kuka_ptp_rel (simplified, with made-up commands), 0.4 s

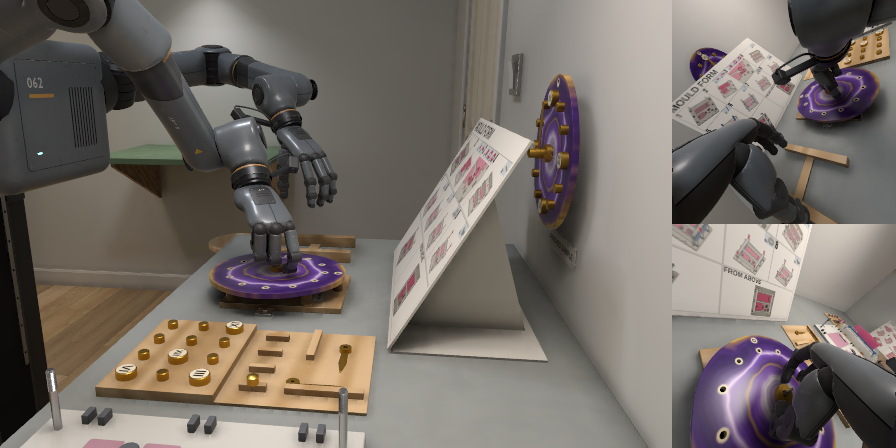R joints 108 40 -116 116 75 -81 152, 527 -81 27, 0 -1 -100, 59 -81 1, 13, tips 18 25 108, 26 66 109, 6 45 63, -14 43 56. L joints 67 87 -70 115 -89 43 -173, 507 157 100, -1 0 -100, -80 60 0, 82, tips 17 3 124, 28 -96 124, 6 -96 125, -17 -96 121. Torso joints 626. Base. Camera 764 -876 313, -17 95 -25, 98 18 0

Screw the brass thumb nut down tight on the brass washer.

R: PTP_REL {A1 -0.11, A2 15.32, A3 -9.84, A4 8.51, A5 -33.62, A6 27.15, A7 -32.80}
R: GRIP(14.4)
L: PTP_REL {A1 -0.01, A2 0.06, A3 0.04, A4 -0.14, A5 0.30, A6 0.02, A7 -0.30}
SET_torso({t1 -1.1})
